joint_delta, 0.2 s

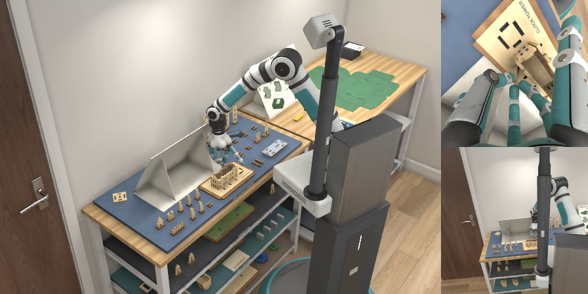R joints -33 31 108 3 48 -73, 456 272 98, -12 -3 -99, -24 97 -1, 11, tips 0 -12 146, 100 -32 140, 9 12 147, -8 10 146, -93 -30 143. Torso joints 697. Base. Camera -1073 1237 1461, 69 -43 -58, -54 -84 -1

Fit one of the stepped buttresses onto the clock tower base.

R500496498499507552501t500499500i508497493m499499500r500501500l485496490
